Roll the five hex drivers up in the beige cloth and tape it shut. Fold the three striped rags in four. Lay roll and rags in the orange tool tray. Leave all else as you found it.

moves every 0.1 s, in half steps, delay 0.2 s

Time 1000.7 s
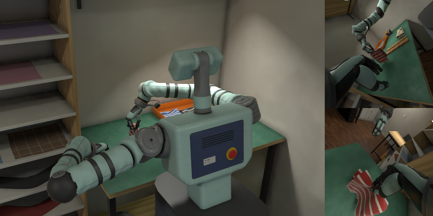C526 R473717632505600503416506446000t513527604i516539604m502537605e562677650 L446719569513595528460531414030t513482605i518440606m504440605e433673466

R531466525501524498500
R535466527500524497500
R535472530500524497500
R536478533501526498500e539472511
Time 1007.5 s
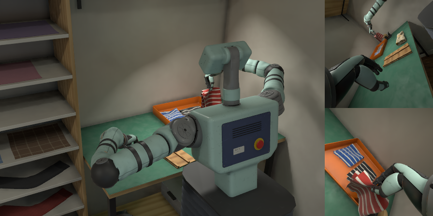C526 R572704728508599488446514583000t513527604i516539604m502537605e641658669 L475719587513595528460531414030t513482605i518440606m504440605e462673483

hold
hold
hold
hold
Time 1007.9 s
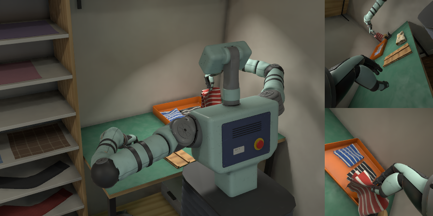C526 R572704728508599488446514583000t513527604i516539604m502537605e641658669 L475719587513595528460531414030t513482605i518440606m504440605e462673483

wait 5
R499500504
R495504511500498500500
R490510517500494500500
R485516524500492500500
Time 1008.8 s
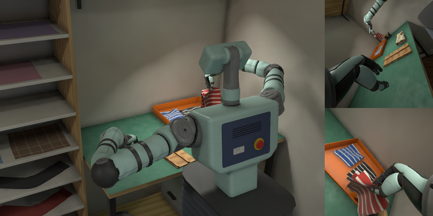C526 R571704729508599488446514583000t513527604i516539604m502537605e639658670 L475719586513595528460531414030t513482605i518440606m504440605e462673483

R486518527500494500500
R487518525502494501500
R489522522
R491524516502498501500
